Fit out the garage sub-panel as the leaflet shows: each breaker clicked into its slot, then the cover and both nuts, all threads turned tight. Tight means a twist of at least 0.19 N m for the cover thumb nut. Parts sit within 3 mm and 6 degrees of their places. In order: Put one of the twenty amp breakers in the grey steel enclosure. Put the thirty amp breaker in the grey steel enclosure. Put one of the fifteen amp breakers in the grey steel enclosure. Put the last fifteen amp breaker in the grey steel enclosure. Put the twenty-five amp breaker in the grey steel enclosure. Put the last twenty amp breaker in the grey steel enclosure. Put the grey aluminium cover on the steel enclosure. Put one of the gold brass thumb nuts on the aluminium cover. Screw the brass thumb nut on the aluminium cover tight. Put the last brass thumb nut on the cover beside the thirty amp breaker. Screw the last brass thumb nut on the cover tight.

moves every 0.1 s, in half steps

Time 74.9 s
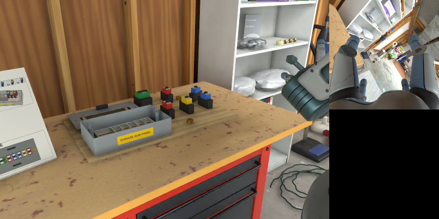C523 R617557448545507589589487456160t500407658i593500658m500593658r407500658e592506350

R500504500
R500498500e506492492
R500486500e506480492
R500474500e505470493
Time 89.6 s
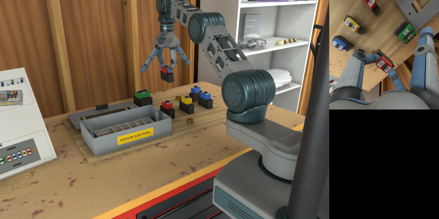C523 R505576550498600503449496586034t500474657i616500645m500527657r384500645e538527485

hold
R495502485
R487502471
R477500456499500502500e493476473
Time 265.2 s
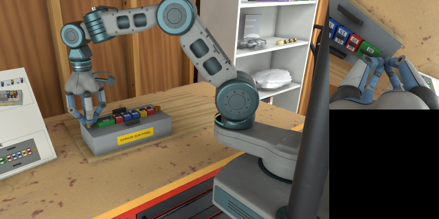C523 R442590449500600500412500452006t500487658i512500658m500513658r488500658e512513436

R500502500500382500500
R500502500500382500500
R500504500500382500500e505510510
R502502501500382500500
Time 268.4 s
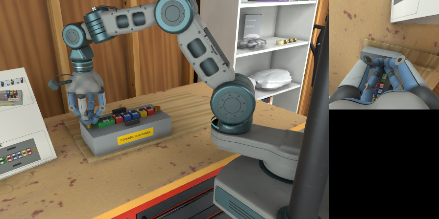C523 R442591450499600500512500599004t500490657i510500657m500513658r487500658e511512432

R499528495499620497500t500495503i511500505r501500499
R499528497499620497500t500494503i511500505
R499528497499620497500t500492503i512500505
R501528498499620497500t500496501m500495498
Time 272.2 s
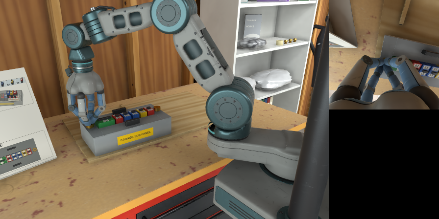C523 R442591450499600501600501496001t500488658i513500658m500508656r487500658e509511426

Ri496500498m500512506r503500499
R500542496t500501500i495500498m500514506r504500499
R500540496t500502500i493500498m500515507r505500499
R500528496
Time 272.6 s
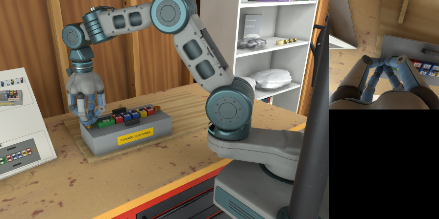C523 R442591450499600500600501495002t500488658i513500658m500509656r488500658e509511427

R500514496t500501500i498500500m500504503r501500500
R502504497499502497500i497500499m500506504r502500499
R502494497501498498500i496500498m500507504
R502492497500478500500m500504502r502500499
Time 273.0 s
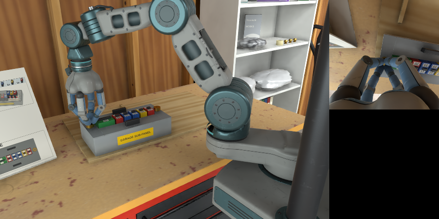C523 R442590449500600500600500497007t500488658i512500658m500514659r488500658e509511426

R501496498500452500500m500500499
R499502502500422500500t500500499i499500499m500497498
R499502502500400500500r501500500
R500502500498390499500
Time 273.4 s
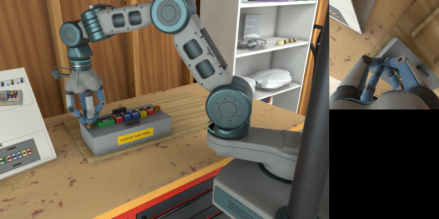C523 R442589449500600501589500546006t500488658i512500657m500513658r488500658e509511427

R500502500498392499500t500501500i499500500
R500504500500410500500
R502506501500434500500
R503512499500464500500i499500500
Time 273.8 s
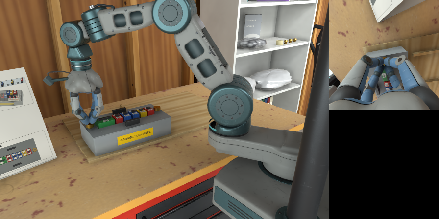C523 R442590450500600501539499592006t500488658i512500658m500513658r488500658e510511430

R500522500
R500530500
R501538498498504499500
R503540499498524499500i502500501r502500498e495506509
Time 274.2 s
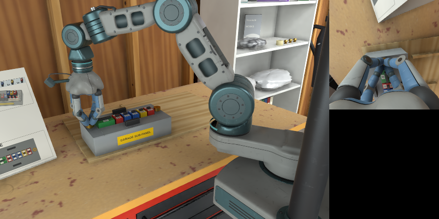C523 R442591450498600501539500592006t500488658i511500657m500513658r487500658e510511430

R501544498498550496500i502500502m500498499r503500498
R501544498498580496500i504500503m500496499r504500498
R501542498498604496500m500495499r505500498
R502542497496614495500m500493499r507500498
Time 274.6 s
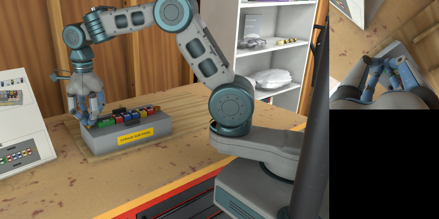C523 R442591450498600501585501553006t500488658i510500656m500513658r487500658e510511429

R500542496496612495500m500492498r509500498
R499542495498594496500i502500502m500499500r502500500
R499544495498568496500i504500503m500499499r503500499
R498544496497538498500i505500504
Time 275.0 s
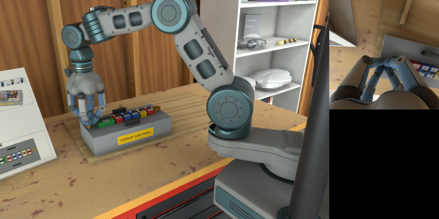C523 R442591450499600501600501498006t500488658i510500656m500513658r488500658e509511427

Rm500498498
Rm500496498r504500498
Rm500495498r505500498
R500540496498502496500i504500503m500496499r504500499
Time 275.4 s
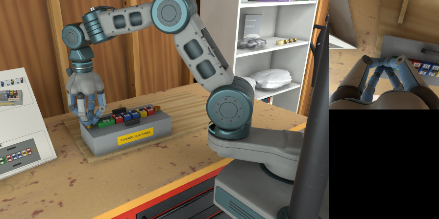C523 R442591450499600501600501495006t500488658i510500656m500513658r488500658e509511427

R500522496i501500501m500499500r501500500
R499498497t500499500i501500500m500501500r499500500
R499464497t500496500i503500500m500504500r496500500
R503430499t500491500i508500500m500508500r491500500
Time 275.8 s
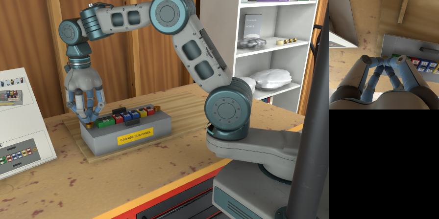C523 R442586449500600500600500495011t500485658i512500657m500515658r486500658e509511426

R510424499501502503500t500481500i519500501m500518500r481500500
R520438498501502505500t500484500i518500501
R538450495504500512500
R560456494508500519500
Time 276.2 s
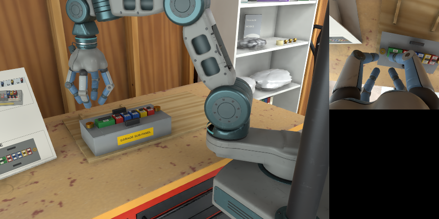C523 R448572449493600503600507494044t500468658i530500658m500531658r469500658e518506424

R575454491509500524500
R581454490510500527500i501500500
R580454492509500524500
R572458492508502521500
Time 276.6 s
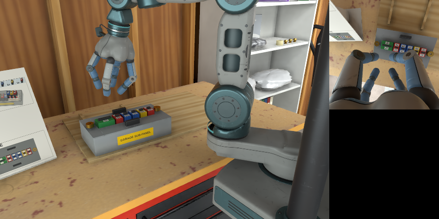C523 R464562447474596510596526495045t500468658i532500658m500532658r468500658e545499416

R554470495507500516500
R534482497504500509500
R514494499
hold
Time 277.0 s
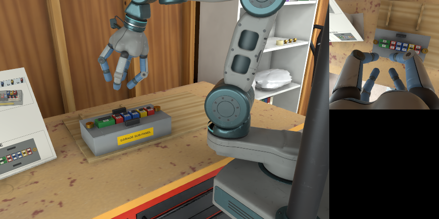C523 R470558447468594512594533496045t500468658i532500658m500532658r468500658e558501411

hold
R500502500500500500500
hold
hold
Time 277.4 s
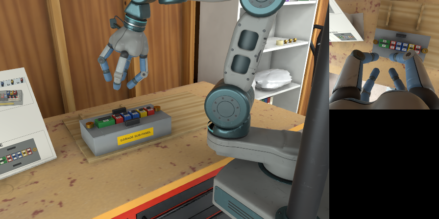C523 R470558447468594512594533496045t500468658i532500658m500532658r468500658e557501411

hold
hold
hold
hold
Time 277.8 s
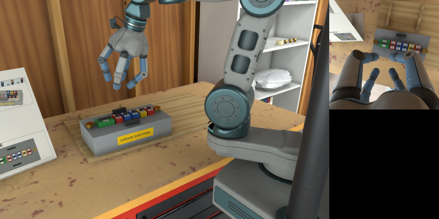C523 R470558447468594512594533496045t500468658i532500658m500532658r468500658e557501411

hold
hold
hold
hold
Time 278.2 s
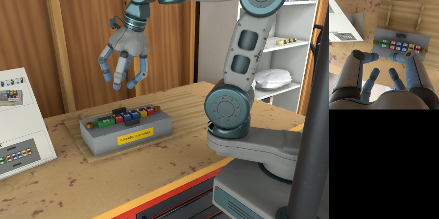C523 R470558447468594512594533496045t500468658i532500658m500532658r468500658e557501411

done
